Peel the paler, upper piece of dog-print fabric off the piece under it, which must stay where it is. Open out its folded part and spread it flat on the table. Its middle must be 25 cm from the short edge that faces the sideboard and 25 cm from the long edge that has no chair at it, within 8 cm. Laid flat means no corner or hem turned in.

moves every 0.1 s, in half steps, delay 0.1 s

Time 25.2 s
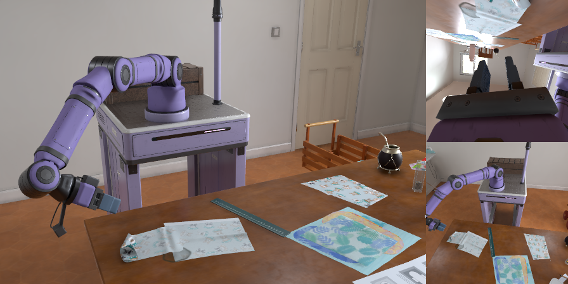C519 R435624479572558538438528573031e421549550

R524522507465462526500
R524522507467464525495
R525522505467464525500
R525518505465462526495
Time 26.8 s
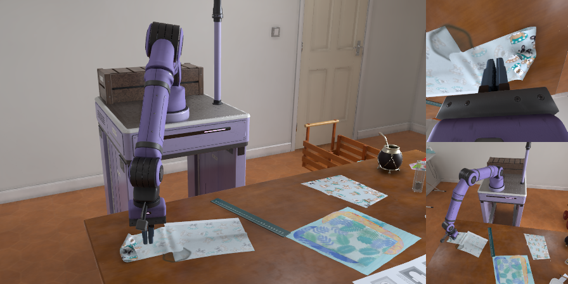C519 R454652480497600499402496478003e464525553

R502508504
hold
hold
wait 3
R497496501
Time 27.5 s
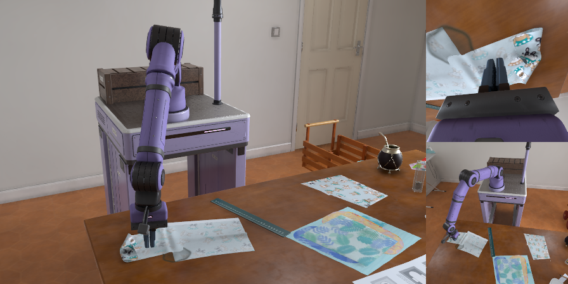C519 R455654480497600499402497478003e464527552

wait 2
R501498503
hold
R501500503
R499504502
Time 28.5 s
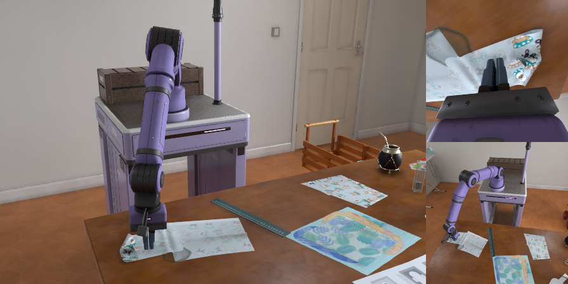C519 R454655480497600499402497478003e464529552

R499508502
R499506502
R501506503
R501508503
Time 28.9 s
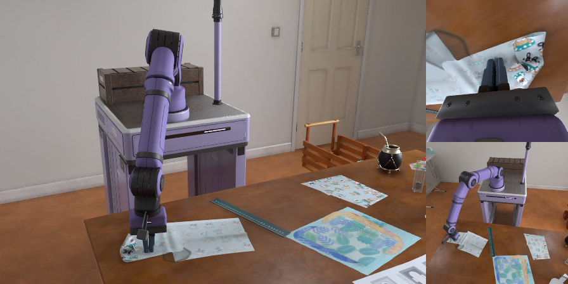C519 R454658480497600499402497478003e464530551

R501498503
hold
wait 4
R499498502500500500511
R495498501
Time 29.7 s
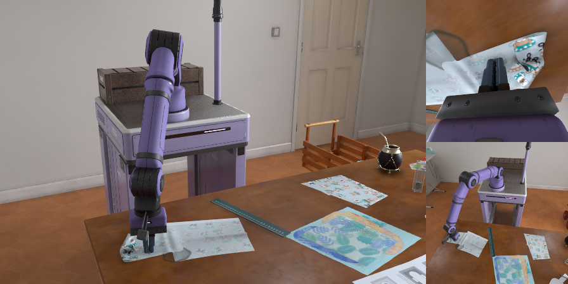C519 R454658480497600499402497478003e464531551

R488500500500498500521
R487502499
R489502499500500500511
R488502500
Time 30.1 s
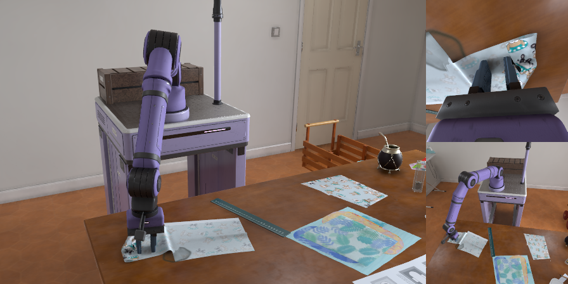C519 R452658480497600499403497477026e462531551

R488502500499500502511
R485502498
R488502498500500500511
R487502499
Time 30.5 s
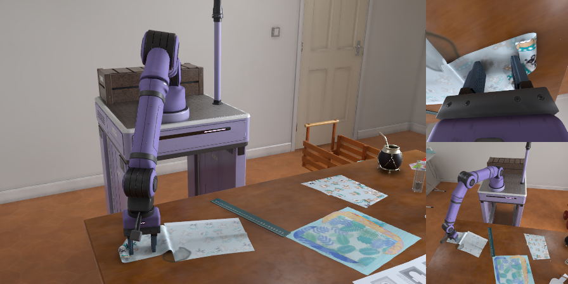C519 R450658479497600499403497478048e460531551

R488502500499500502511
R487502499
R488502498501500503512
R487502499
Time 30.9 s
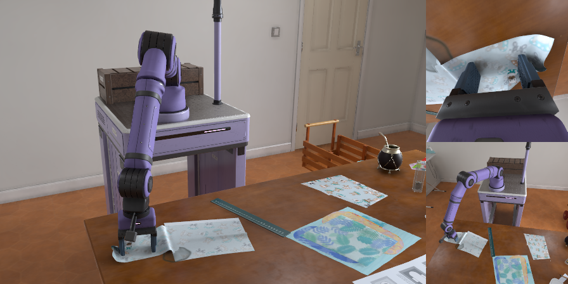C519 R447658479497600499403497478071e458531551

R488502500499500502511
R487502499
R488502500
hold
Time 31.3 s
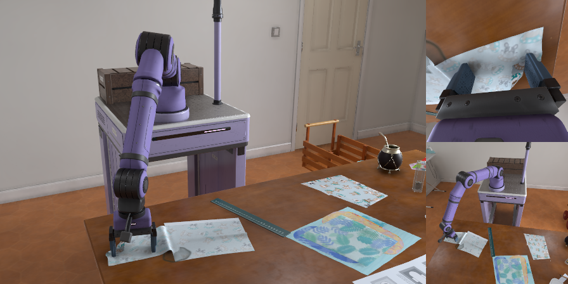C519 R444658478497600499403497477094e456532550

hold
hold
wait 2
R499496502
R499486502499502502496
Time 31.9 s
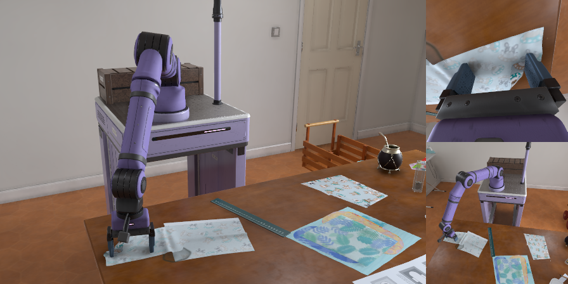C519 R443658478497600499403497478094e456532550

R502472501499504502500
R503462499500506500488
R501462498500516500500
R500468496500526500478
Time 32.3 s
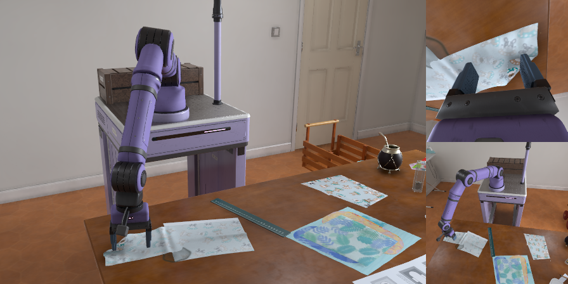C519 R443652478497600499402497482078e456529551

R502480492500536500500
R501490489499544502476
R501496489501548503500
R503498490500548500479
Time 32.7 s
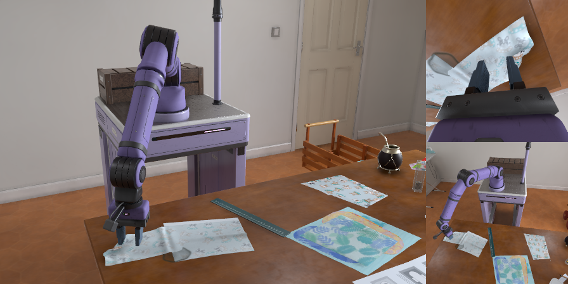C519 R443649475496600500401496511033e460528552

R502502492500546500500
R500504491500542500493
R500510493499532502500
R500514496499524502500
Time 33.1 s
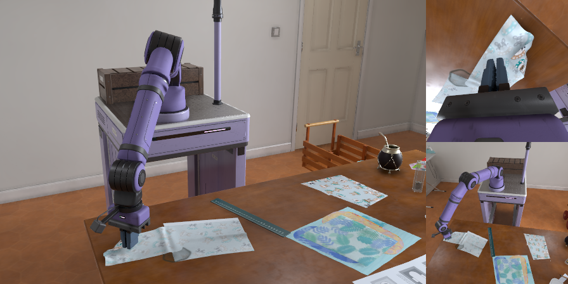C519 R443650473496600502410496543004e463532551

R503514499500514500500
R500512500
hold
hold
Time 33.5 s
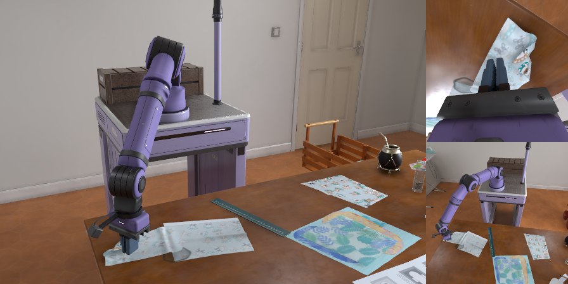C519 R443653472496600502414496551004e464536550

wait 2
R501498503
R499500506
R495500509
R492500509
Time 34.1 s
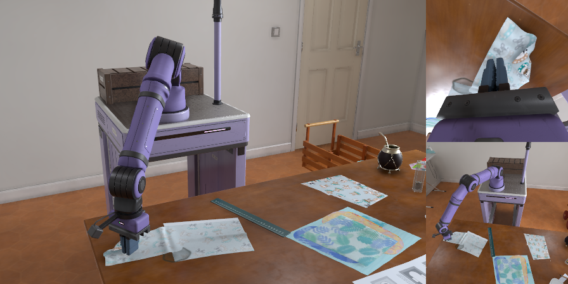C519 R443654473496600502414496551004e464536550

R494502510
R494502510498500499500
R494502510
R492502509
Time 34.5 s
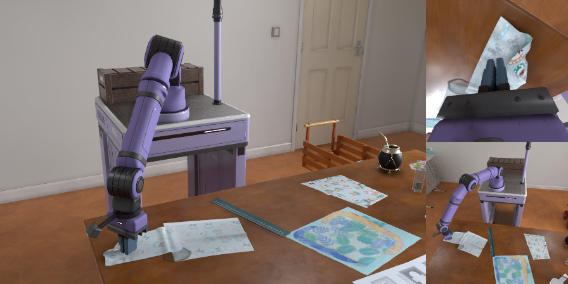C519 R442655475497600501414496551004e463535550

R494502510
R495504509
R497506505
R499508502
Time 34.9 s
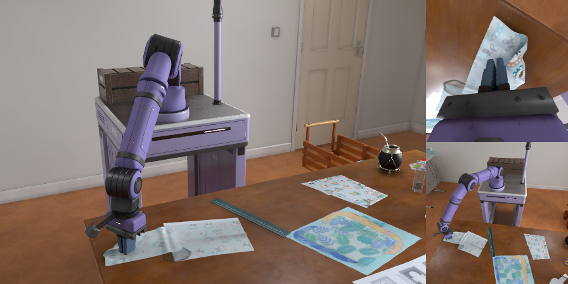C519 R441656476497600501414497551004e463535550

R502508501
R502508501
R501506503
R501498503500500500497
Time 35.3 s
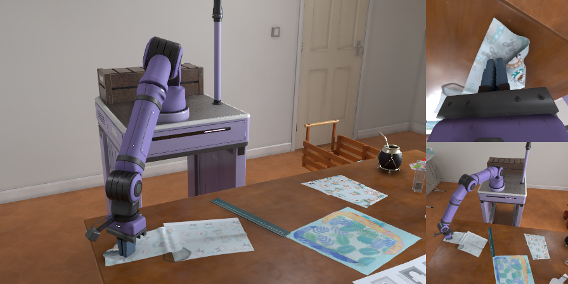C519 R441658476497600501414497551004e462536550

hold
R501498503500500500505
hold
hold
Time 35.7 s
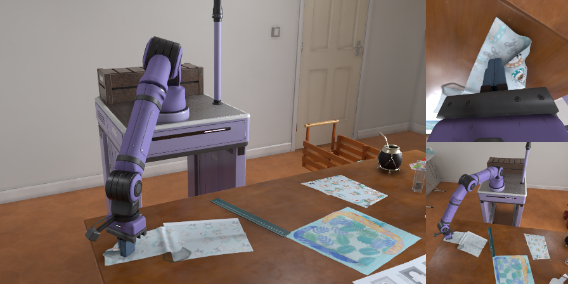C519 R441658476497600501414497551000e462536550

R500498500500500500497
R499498502500500500510
R495498504
R492498507500500500520
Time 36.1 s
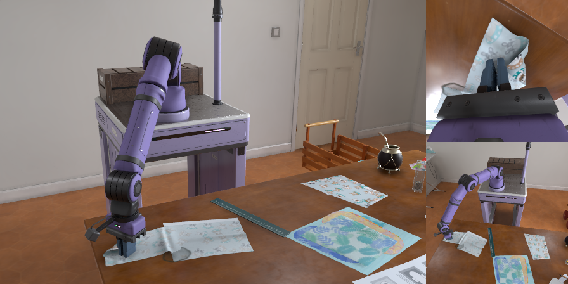C519 R440658476497600502414497551014e462536550

R490498510
R490498510500500500511
R488500509
R491500508500500500511
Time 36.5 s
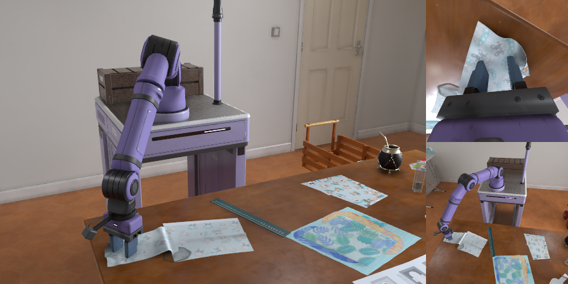C519 R438658478497600501414497551037e461535550

R490502510
R488502509500500500511
R487502511
R488502509501500503512
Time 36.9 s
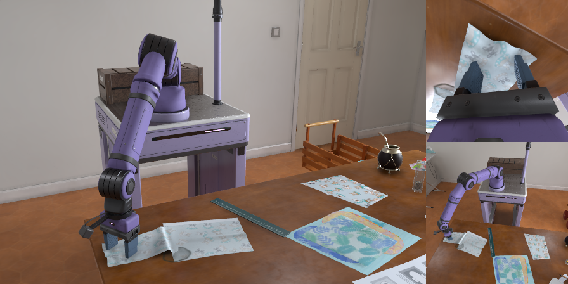C519 R436658479498600501414498551059e459534550

R488502509
R488502509502500501511
R487502511
R488500509501502503511
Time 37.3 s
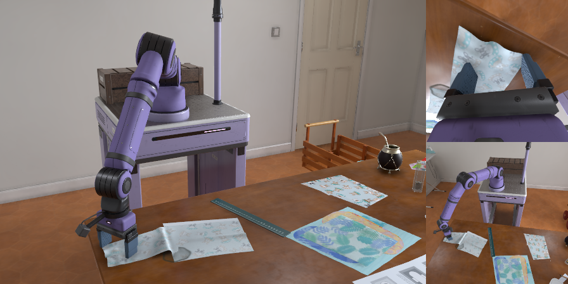C519 R433658480498600501414498551083e457533550

R488500509
R488502509
hold
hold
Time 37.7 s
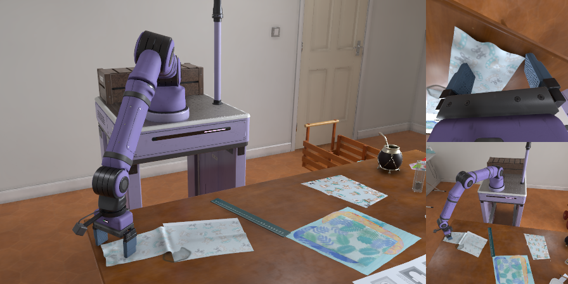C519 R431658482498600501414498551094e456532550

hold
R498492503
R498482503
R495464501
R489448503
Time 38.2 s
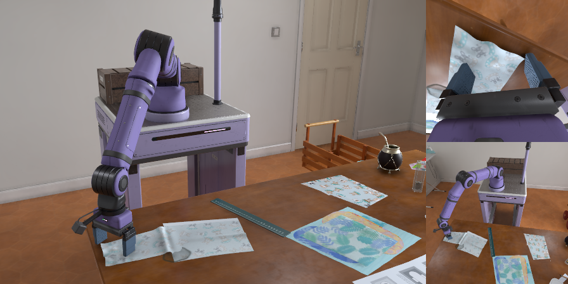C519 R431656482497600501414497551093e456531551

R482432503
R476424502
R468420503
R464422502
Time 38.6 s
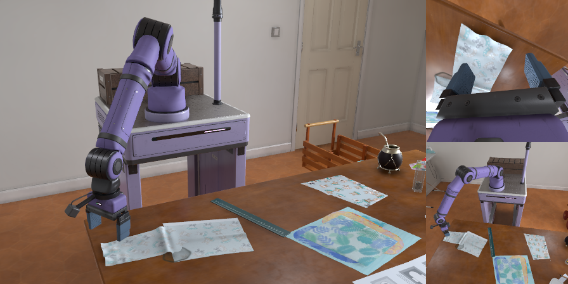C519 R428645482497600501414496551093e455522554

R466432503
R473444503
R482462503
R489476503
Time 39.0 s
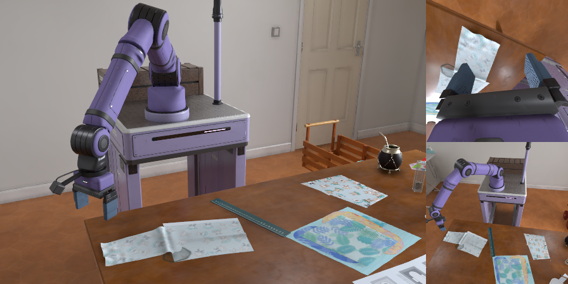C519 R420629482497600501414496551093e452512558

R495486501
hold
hold
hold
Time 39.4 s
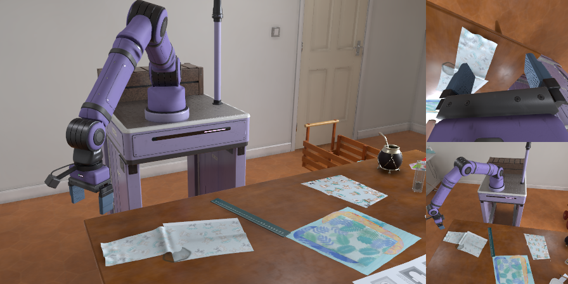C519 R418626482496600502414496551093e451511558

hold
R501498503
hold
R502498504
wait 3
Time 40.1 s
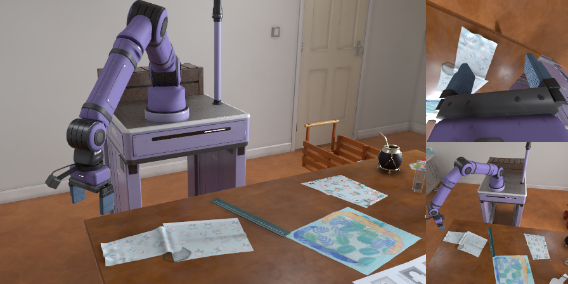C519 R418626483496600502414496551093e451511558

hold
hold
hold
hold
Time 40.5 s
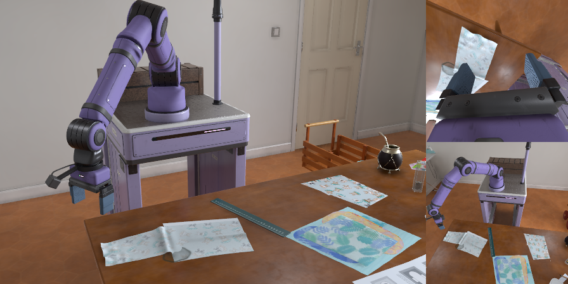C519 R418626483496600502414496551093e451511558

hold
hold
hold
hold
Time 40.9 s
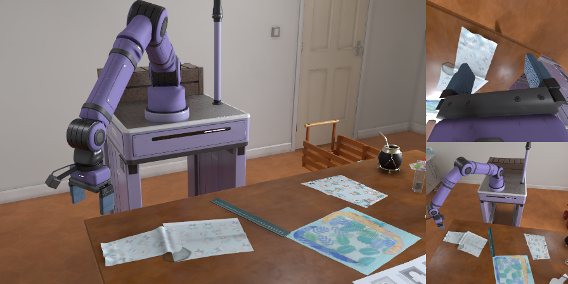C519 R418626483496600502414496551093e451511558

done
